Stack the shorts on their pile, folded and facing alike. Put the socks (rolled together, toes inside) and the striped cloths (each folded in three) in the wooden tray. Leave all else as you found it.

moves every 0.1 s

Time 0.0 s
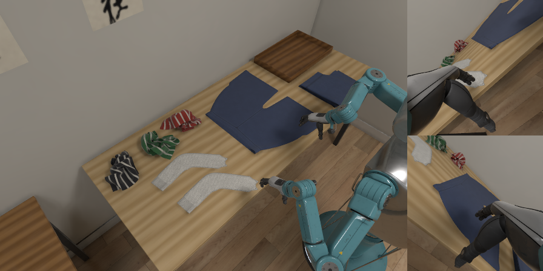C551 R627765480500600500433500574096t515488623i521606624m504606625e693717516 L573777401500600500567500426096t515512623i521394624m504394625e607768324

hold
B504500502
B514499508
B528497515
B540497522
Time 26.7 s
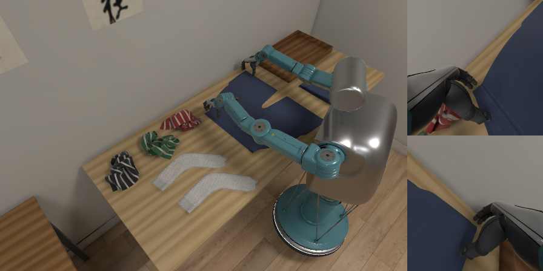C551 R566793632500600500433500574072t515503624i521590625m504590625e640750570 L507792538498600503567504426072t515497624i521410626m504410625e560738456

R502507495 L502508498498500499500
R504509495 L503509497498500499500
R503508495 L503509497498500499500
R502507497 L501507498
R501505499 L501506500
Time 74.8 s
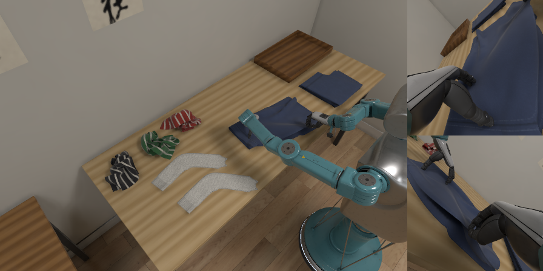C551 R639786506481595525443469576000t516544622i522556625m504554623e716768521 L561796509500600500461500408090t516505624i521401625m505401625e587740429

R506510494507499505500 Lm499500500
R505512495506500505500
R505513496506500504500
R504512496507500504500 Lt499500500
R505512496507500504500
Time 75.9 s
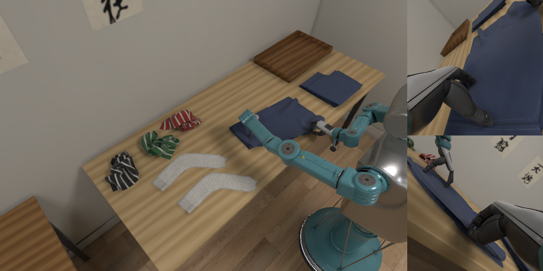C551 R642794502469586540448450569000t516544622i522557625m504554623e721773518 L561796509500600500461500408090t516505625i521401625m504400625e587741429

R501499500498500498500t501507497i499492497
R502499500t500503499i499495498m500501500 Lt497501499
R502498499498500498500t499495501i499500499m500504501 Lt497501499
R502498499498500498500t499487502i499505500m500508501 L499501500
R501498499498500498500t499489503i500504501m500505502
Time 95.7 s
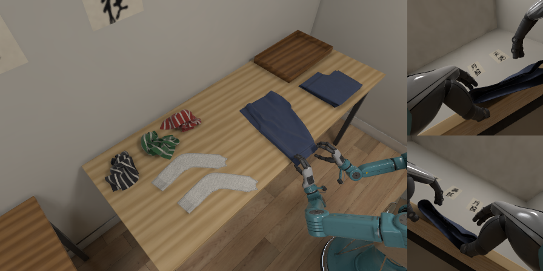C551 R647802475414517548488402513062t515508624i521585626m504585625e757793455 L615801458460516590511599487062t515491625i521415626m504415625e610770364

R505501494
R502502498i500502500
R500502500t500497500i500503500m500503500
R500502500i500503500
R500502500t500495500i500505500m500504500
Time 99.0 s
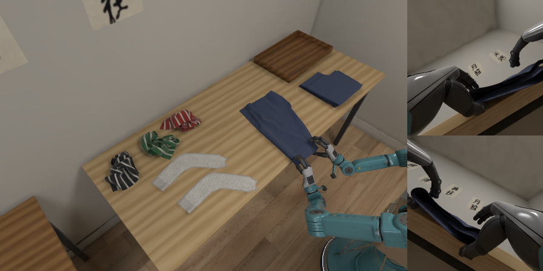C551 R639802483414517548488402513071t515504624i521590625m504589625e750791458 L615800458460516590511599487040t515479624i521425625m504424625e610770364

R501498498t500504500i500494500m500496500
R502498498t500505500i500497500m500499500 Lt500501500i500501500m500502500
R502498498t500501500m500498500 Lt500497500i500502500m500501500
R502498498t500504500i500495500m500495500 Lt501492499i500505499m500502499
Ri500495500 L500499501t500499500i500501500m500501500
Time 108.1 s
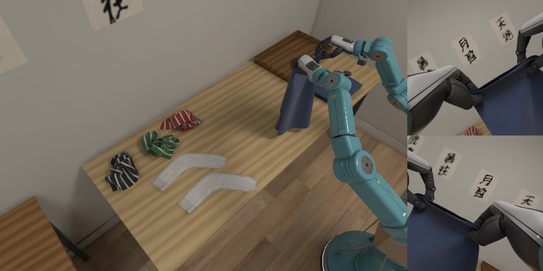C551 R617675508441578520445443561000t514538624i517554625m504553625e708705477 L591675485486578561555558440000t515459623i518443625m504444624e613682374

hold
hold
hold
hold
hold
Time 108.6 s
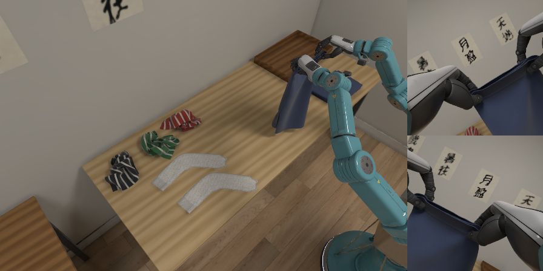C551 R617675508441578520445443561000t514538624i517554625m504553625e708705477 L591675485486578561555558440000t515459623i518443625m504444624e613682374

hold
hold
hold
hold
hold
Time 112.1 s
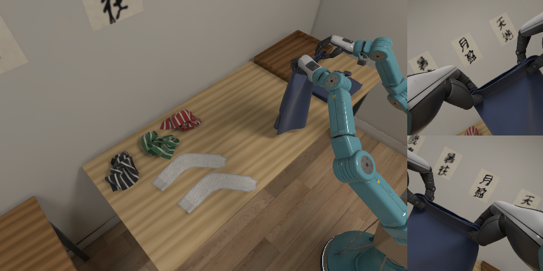C551 R617675508441578520445443561000t514538624i517554625m504553625e708705477 L591675485486578561555558440000t515459623i518443625m504444624e613682374

hold
hold
hold
hold
hold
hold
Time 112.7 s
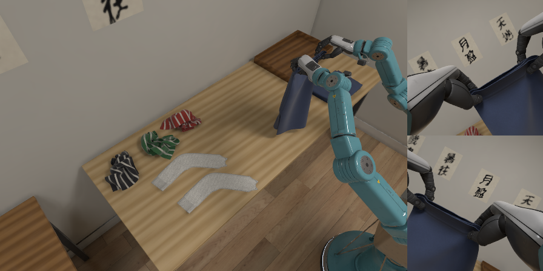C551 R617675508441578520445443561000t514538624i517554625m504553625e708705477 L591675485486578561555558440000t515459623i518443625m504444624e613682374

hold
hold
hold
hold
hold
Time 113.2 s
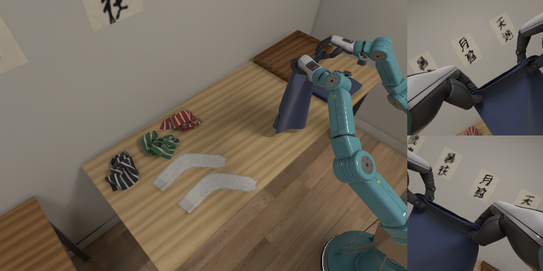C551 R617675508441578520445443561000t514538624i517554625m504553625e708705477 L591675485486578561555558440000t515459623i518443625m504444624e613682374

hold
hold
hold
hold
hold
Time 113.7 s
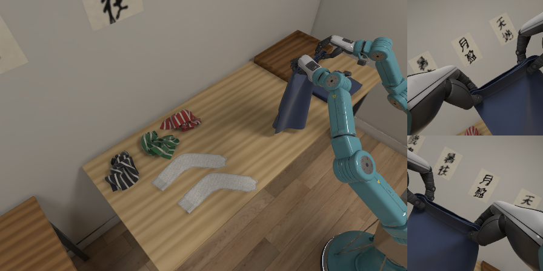C551 R617675508441578520445443561000t514538624i517554625m504553625e708705477 L591675485486578561555558440000t515459623i518443625m504444624e613682374

hold
hold
hold
hold
hold
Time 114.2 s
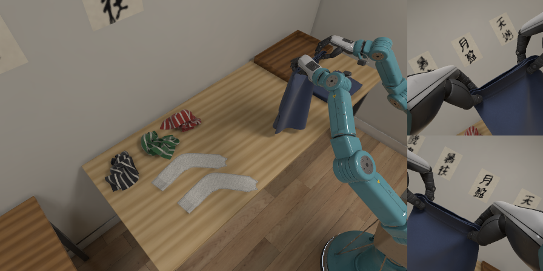C551 R617675508441578520445443561000t514538624i517554625m504553625e708705477 L591675485486578561555558440000t515459623i518443625m504444624e613682374

hold
hold
hold
B501498500
B503493500
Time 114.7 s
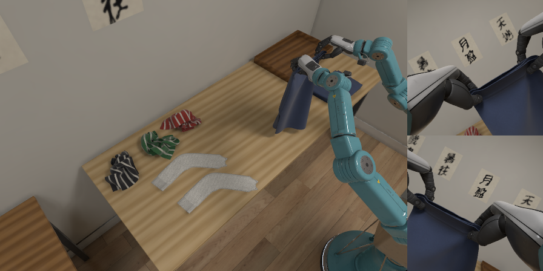C551 R617675508441578520445443561000t514538624i517554625m504553625e708705477 L591675485486578562555558440000t515459623i518443625m504444624e614682374

B505485500
B508477500
B510470500
B513463501
B515456501
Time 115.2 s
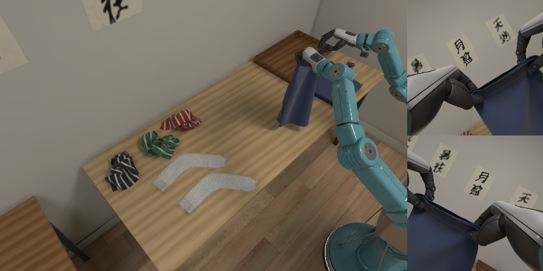C551 R624675523441578520445443561000t514538624i517554625m504553625e715705489 L599675499486578562555558440000t515459623i518443625m504444624e620682386

B517451501
B518446500
B519442500
B521439501
B522437501
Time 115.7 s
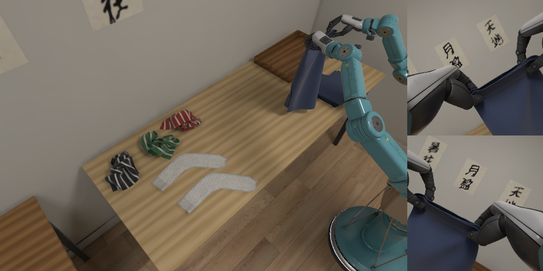C551 R640675552441578520445443561001t514538624i517554625m504553625e730705518 L615675529486578561555558440000t515459623i518443625m504444624e636682414

B522435501
B522434500
B522434500
B522435501
B521438501
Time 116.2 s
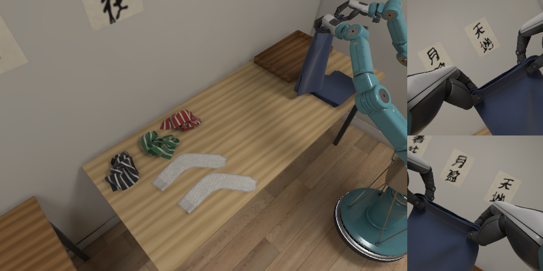C551 R659675585441578519445443561001t514538624i517554625m504553625e748705551 L633675562486578561555558440000t515459623i518443625m504444624e654682448

B520441501
B519445500
B517450500
B515455501
B513461501
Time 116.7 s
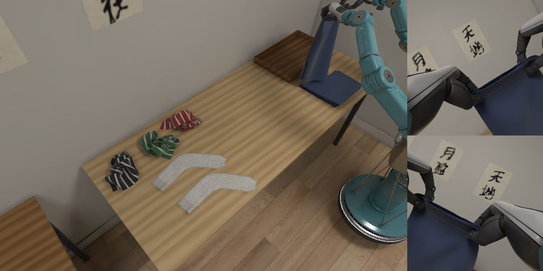C551 R673675611441578519444443561000t514538624i517554625m504553625e763705578 L647675588485578561556558440000t515459623i518443625m504444624e669682475

B511468500
B509475500
B506482500
B503490500
hold
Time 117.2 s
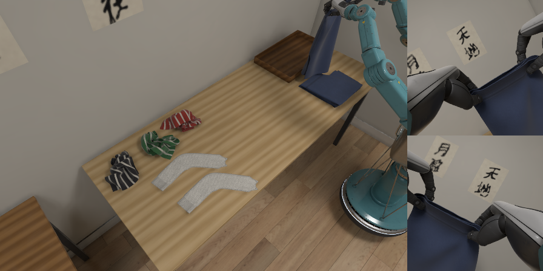C551 R678675621441578519445443561000t514538624i517554625m504553625e769705590 L652675598485578561556558440000t515459623i518443625m504444624e676682486

hold
hold
hold
hold
hold
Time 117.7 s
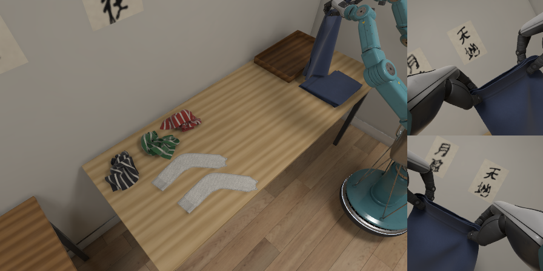C551 R678675620441578519444443561000t514538624i517554625m504553625e769705590 L652675597486578561556558440000t515459623i518443625m504444624e676682486

hold
R500500500
hold
hold
hold
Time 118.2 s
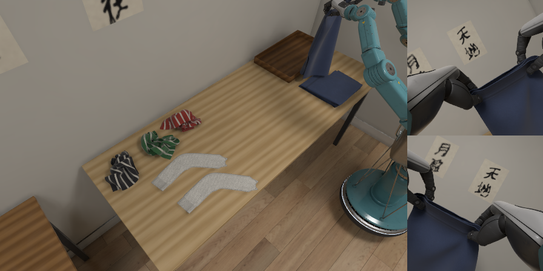C551 R678675621441578519444443561000t514538624i517554625m504553625e769705590 L652675597486578561556558440000t515459623i518443625m504444624e676682486

hold
hold
hold
hold
hold
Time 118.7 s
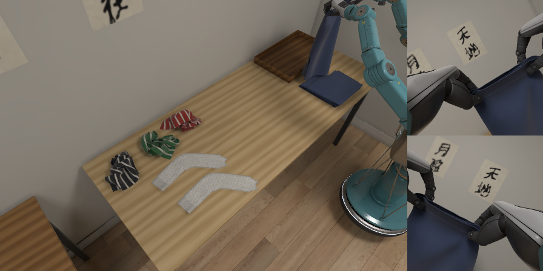C551 R678675621441578519444443561000t514538624i517554625m504553625e769705590 L652675597485578561556558440000t515459623i518443625m504444624e676682486

hold
hold
hold
hold
hold
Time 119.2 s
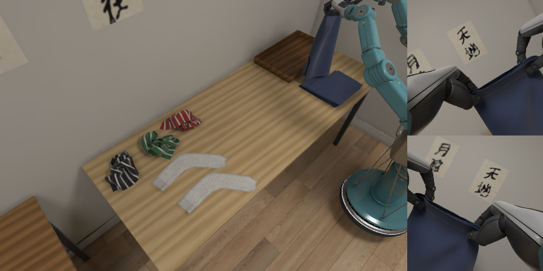C551 R678675621441578519444443560000t514538624i517554625m504553625e769705590 L652675597485578561556558440000t515459623i518443625m504444624e676682486

hold
hold
hold
hold
hold
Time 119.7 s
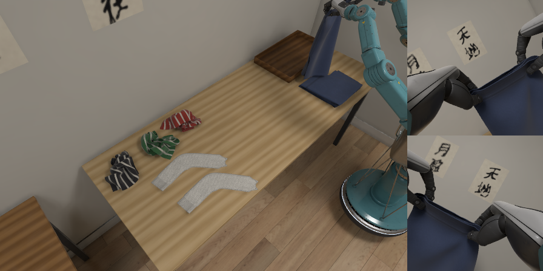C551 R678675621441578519444443561000t514538624i517554625m504553625e769705590 L652675597485578561556558440000t515459623i518443625m504444624e676682486

hold
hold
hold
hold
hold
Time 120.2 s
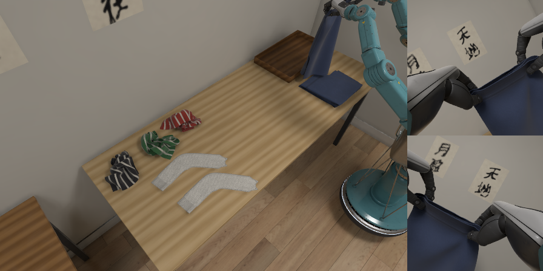C551 R678675621441578519444443560000t514538624i517554625m504553625e769705590 L652675597485578561556558440000t515459623i518443625m504444624e676682486

hold
hold
hold
hold
hold
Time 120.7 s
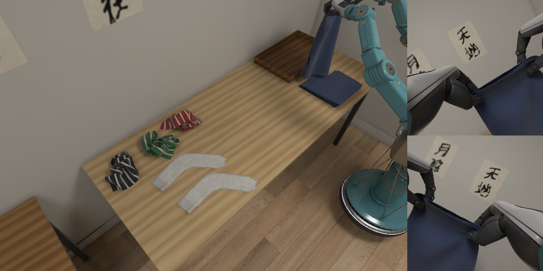C551 R678675621441578519444443561000t514538624i517554625m504553625e769705590 L652675597485578561556558440000t515459623i518443625m504444624e676682486

hold
hold
hold
hold
hold
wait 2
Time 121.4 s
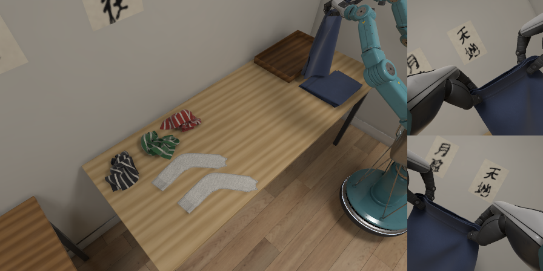C551 R678675621441578519444443561000t514538624i517554625m504553625e769705590 L652675597485578561556558440000t515459623i518443625m504444624e676682486

hold
hold
hold
hold
hold
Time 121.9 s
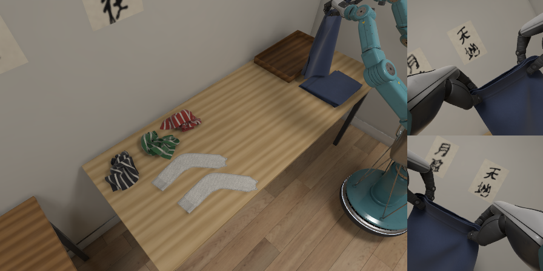C551 R678675621441578519444443560000t514538624i517554625m504553625e769705590 L652675597485578561556558440000t515459623i518443625m504444624e676682486

hold
hold
hold
hold
hold
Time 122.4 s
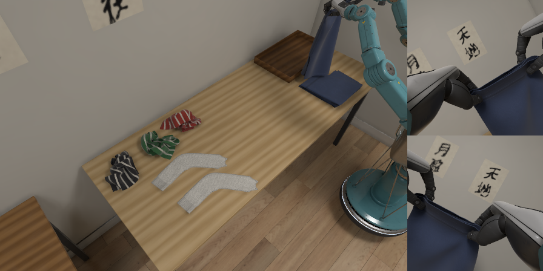C551 R678675621441578519444443560000t514538624i517554625m504553625e769705590 L652675597485578561556558440000t515459623i518443625m504444624e676682486

hold
hold
hold
R497500508502500502500 L496500508502500502500
R492500517504500503500 L492501517503500503500
R490501523504500503500 L489502522504501503500
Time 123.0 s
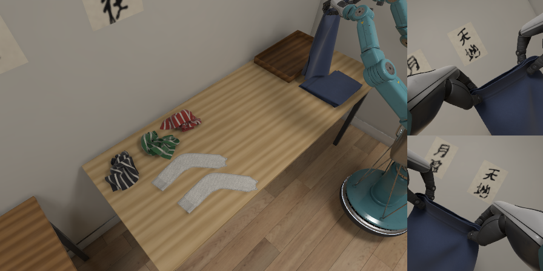C551 R676675624439576521446440559000t514538624i517554625m504553625e769705590 L650675600484576563554560441000t515459623i518443625m504444624e677683489

R490500522504500504500 L489502522504501503500
R491500520504501505500 L489500521504500504500
R492501519504501504500 L491501520504500504500
R497507510 L496507510503500503500
R502512499501500501500 L501513499
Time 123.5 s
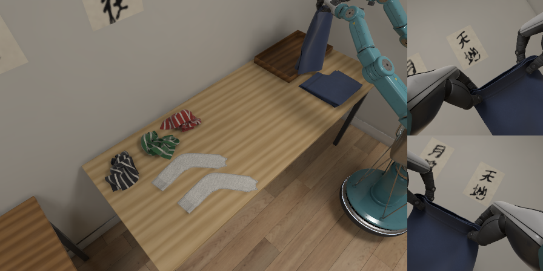C551 R671677634435571526450434556000t514538624i517554625m504553625e767705588 L646677611480571567550566444000t515459623i518443625m504444624e681689499

R505515493 L505515493
R507515493 L507515492e487497482
R509514491 L509514491
R510513489 L510513488499500499500
R510513487499500499500 L510513487
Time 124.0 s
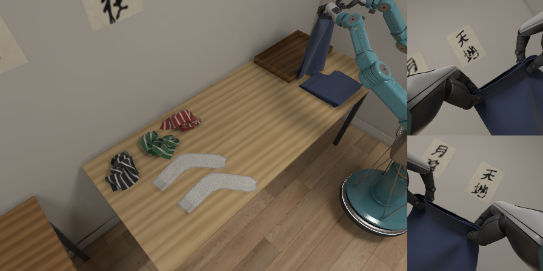C551 R675684629434571526450433555000t514538624i517554625m504553625e771717594 L649684606480571568550567445000t515459623i518443625m504444624e674688490

R511513488 L510513487499500499500
R511513488499500499500 L511513488499500499500
R511513488499500499500 L511513488499500499500
R511513488499500498500 L511513487499500499500
R511512488 L511513487498500499500
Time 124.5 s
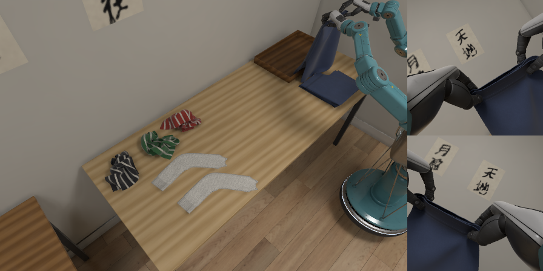C551 R681691623436572526449435556000t514538624i517554625m504553625e775726598 L655691600481572567551565444000t515459623i518443625m504444624e669688482

R511511487498499498500e509508505 L511511487497500498500e496497488
R512509487497499498500 L511509487497500497500e498495489
R512508486496500497500 L512508486497500497500
R512508486496500497500 L512509486497500497500
R512508486497500497500 L512508486497500497500
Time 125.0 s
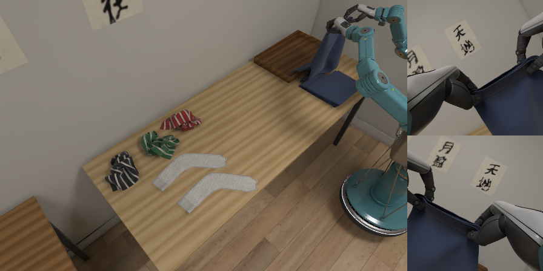C551 R687697616438576522447440559000t514538624i517554625m504553625e778730600 L661697593484576564554560441000t515459623i518443625m504444624e667687476

R513508487497500497500 L513508486496500498500
R512508487497500497500 L512508486496500498500
R512508486497500497500 L512508486497500497500
R512508486497500497500 L512508486497500497500e500495491
R512508486497500497500 L512508487497500497500
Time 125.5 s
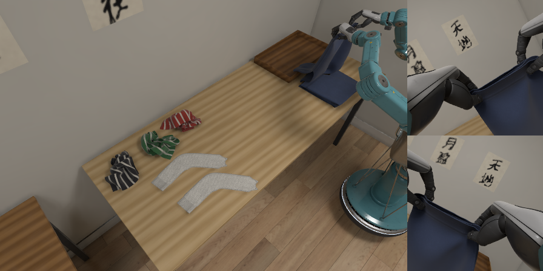C551 R694701609442580518444445562000t514538624i517554625m504553625e780732601 L668701585488580559557555438000t515459623i518443625m504444624e666686472

R512508487496500497500 L512508487496500497500
R511507488497500497500 L511508487
R507504492498500498500 L507505491498500499500
hold
hold
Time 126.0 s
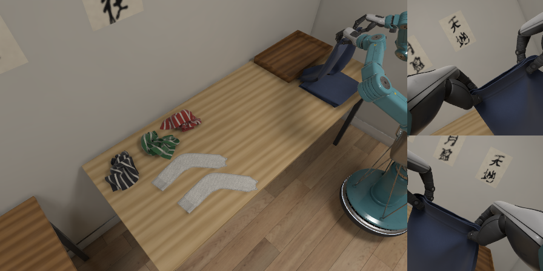C551 R698704604445582515442450564000t514538624i517554625m504553625e781734601 L673704580490582556558550436000t515459623i518443625m504444624e666686469

R500500500
hold
hold
hold
R501499500 L501499499
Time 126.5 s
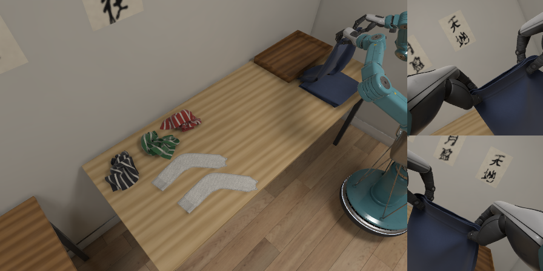C551 R698705604445582515442450564000t514538624i517554625m504553625e781734601 L673705580490582556558550436000t515459623i518443625m504444624e666686469

R501498499
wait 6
R500500500
hold
hold
R504501496499500499500 L504501496499500499500
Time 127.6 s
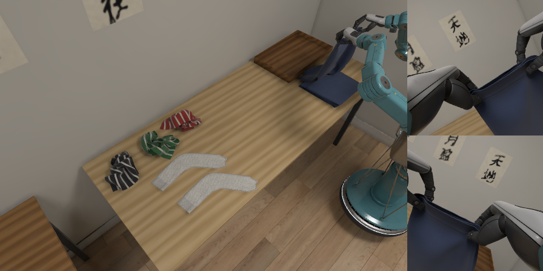C551 R698704603445582515442450564000t514538624i517554625m504553625e781734601 L673704580490582556558550436000t515459623i518443625m504444624e666686469

R509502490498500498500 L509503490498500498500
R513503486497500498500 L512503485497500497500
R514503485497500497500 L513503484497501497500
R513504485497500497500 L513503485497500497500
R513503485497500497500e502496501 L513504485497500497500e502494492
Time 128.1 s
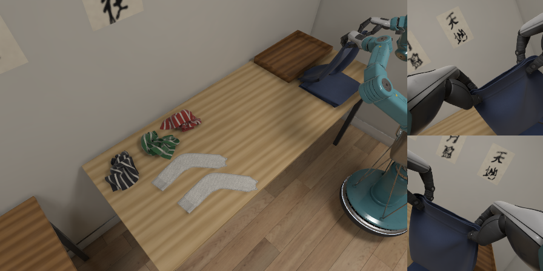C551 R704706597448585511440455566000t514538624i517554625m504553625e781734601 L679706573495585552560545434000t515459623i518443625m504444624e665685465

R513503485497500497500e505493503 L513504485496500497500
R514503485497500497500e508490505 L514503485496500498500
R513504485496500497500e509489506 L513503485497500498500
R513503485496500497500e510487506 L513504485497500497500
R513502485497500497500e510486505 L513504485496500497500
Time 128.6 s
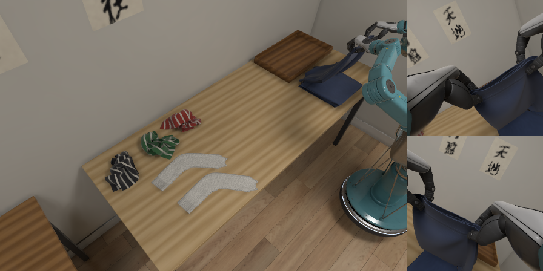C551 R711709589453588506438462569000t514538624i517554625m504553625e786729603 L686708565499588548562538432000t515459623i518443625m504444624e666683461

R514503485497499497500e510487504 L513504485496500497500
R514504486496499497500e511487504 L513503485497500497500
R513504485496500497500e510486504 L513504485497500497500
R512504486497500497500e510486503 L512505486496500497500
R511507488497500496500e510488503 L511507488496500497500
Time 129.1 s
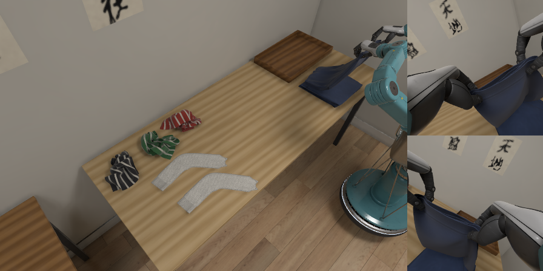C551 R719711581457590501436469571000t514538624i517554625m504553625e791723606 L693711558503591542564530430000t515459623i518443625m504444624e667681458

R511509489496500496500e511489503 L510509489496500497500
R510509489496500497500m500492496e511490503 L510510489496500497500
R510509488496500497500e511489502 L510509488496500497500
R510508488496500497500e511489502 L510509488496500497500
R507506492497500497500e507492501 L507506492
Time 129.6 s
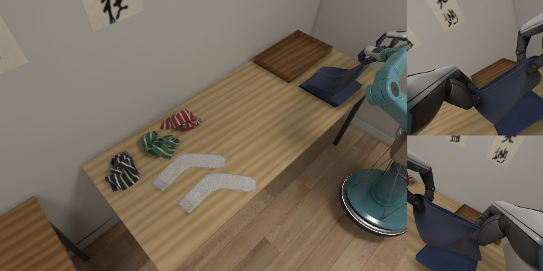C551 R724716575462593495435477572000t514538624i517554625m504553625e797717607 L699716551508593536566522428000t515459623i518443625m504444624e667681457

R503503497t505528488m501492496e504496501 L503503497499500499500
Re500499500
hold
Ri503481492
hold
Rm501491496
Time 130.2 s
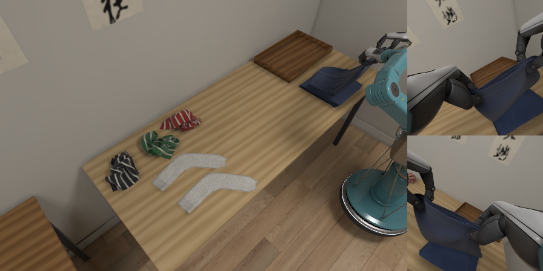C551 R725717574464593494435479573000t515538624i518554625m505553625e797716607 L699717551509593536566521428000t515459623i518443625m504444624e667681457

Rt504529487
hold
Ri501481491
hold
hold
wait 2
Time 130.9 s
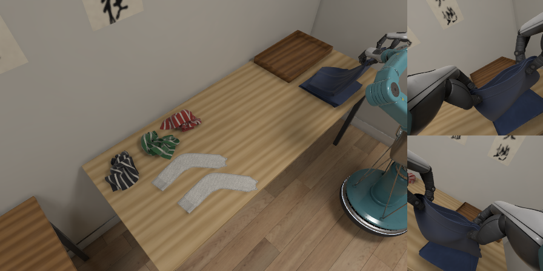C551 R725717574464593494435479573000t516538625i522553625m505553625e797716607 L699717551509593536566521428000t515459623i518443625m504444624e667681457

R504500497499502500500e503494500 L502500500499503499500
R509501494498505499500e503489499 L504501500498506499500
R511501493498507499500e501488498 L505502500498507498500
R510501493498507499500e500487497 L505502500498507498500
R509502493498507498500e501486498 L504502501498508498500
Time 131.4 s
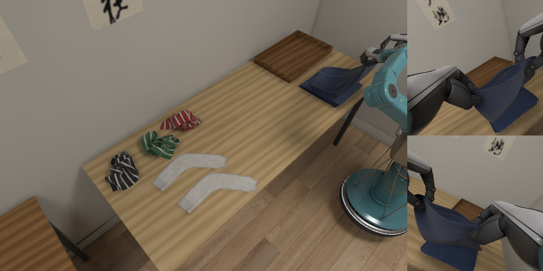C551 R729718571465593495442483579000t516538624i522553625m505553625e798712607 L702718551515594531558517420000t515459623i517443625m504445624e666683456

R510501493498507498500e499485496 L504502501498508499500
R510501493498507498500e500486497 L504502501499507499500
R510501493498507499500e500486496 L505502500498507498500
R510503493498507499500e501489498 L506503500498506498500
R510504493498505499500e502491498 L507504499498505499500
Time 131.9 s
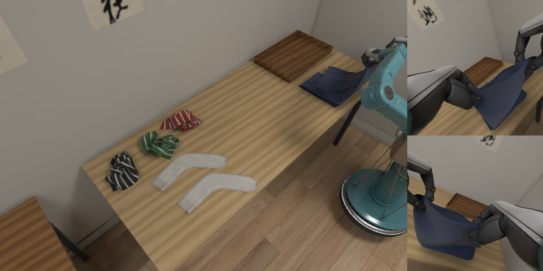C551 R735719568466594496452487587000t516538624i522553625m505553625e799705605 L705719551521594526548513413000t515459623i517443625m504445624e664685457

R510505493498504498500e501491497 L508505499498505499500
R510505494498505498500e503490498 L508505499498505499500
R510505494497505499500e503490497 L506506499498505499500
R510504493497505499500e504490497 L507505498498505499500
R510505493498504498500e503490497 L508505498497504499500
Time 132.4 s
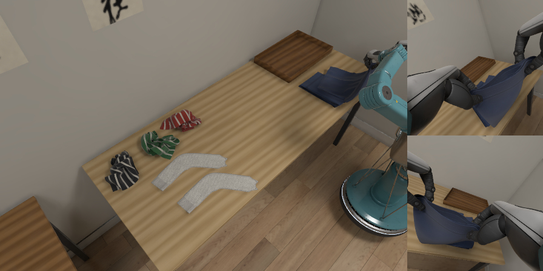C551 R740722564468595495460491591000t516538624i522553625m505553625e800700604 L709722550525595520541509409000t515459623i517443625m504445624e663687458

R509504494498504498500e502491497 L507505499498504499500
R506502496e502494498 L504502500499503499500
hold
R500500500500500500500
hold
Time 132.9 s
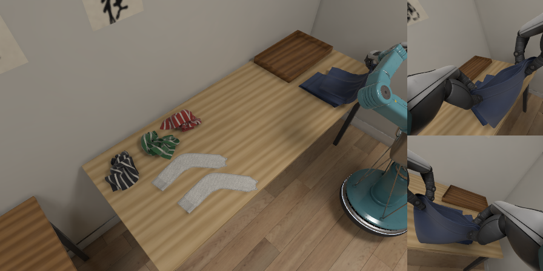C551 R742723563469595494462493592000t515538624i522553625m505553625e801698603 L710723550526595518538507408000t515459623i517443625m504445624e663687459

hold
hold
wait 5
R499499499 L499500499
R494499497e498493497 L495500496499499500500
R489500494499499500500e499488495 L490501493
